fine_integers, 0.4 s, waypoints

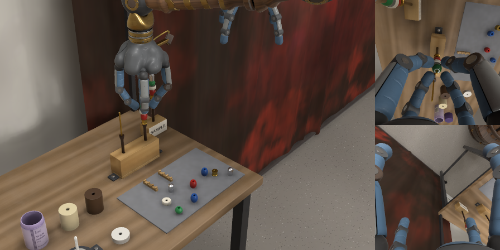R 659 -231 278, 0 0 -100, 0 100 0, 195, tips 0 -110 179, 109 0 179, 0 109 179, -109 0 179. L 668 170 178, 0 0 -100, -57 -82 0, 25, tips 0 22 179, 22 0 179, 1 -22 179, -22 0 179. Camera -237 864 852, 61 -57 -55, -68 -73 0
65935,-23081,27762,-1,-31397,-1,19540,0,-10960,17892,10936,2,17900,1,10940,17898,-10937,2,17900,66770,17016,17840,-29930,9448,-40,2454,0,2239,17911,2228,30,17943,51,-2175,17900,-2230,-2,17931

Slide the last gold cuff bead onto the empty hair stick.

65939,-23093,27755,-7,-31406,19,19540,0,-10956,17894,10935,2,17900,1,10935,17900,-10935,2,17900,66181,16707,20720,-29712,10097,-41,2427,0,2268,17928,2258,30,17944,50,-2157,17935,-2249,-2,17930
